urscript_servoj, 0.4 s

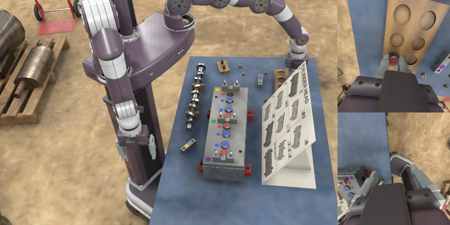R joints 33 18 37 119 1 6 18, 283 -333 231, 1 0 -100, -79 -61 0, 94. L joints 43 90 4 50 0 36 -103, 427 535 37, 0 0 -100, -87 -50 0, 28. Torso joints 902. Base. Camera 975 -797 1196, -53 49 -69, 75 65 -12
servoj([0.5801, 0.3062, 0.6524, 2.0695, 0.0220, 0.1055, 0.3157]) # right
rq_move(0) # right
servoj([0.7579, 1.5706, 0.0721, 0.8653, -0.0012, 0.6313, -1.8026]) # left
rq_move(180) # left
set_torso([0.902])
set_base([0.000, 0.000, 0.0000])

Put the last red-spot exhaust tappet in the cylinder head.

servoj([0.5814, 0.3065, 0.6526, 2.0694, 0.0219, 0.1050, 0.3145]) # right
servoj([0.7501, 1.4206, 0.1268, 1.0108, -0.0015, 0.5809, -1.7943]) # left
rq_move(210) # left
set_base([0.000, 0.000, -0.0003])
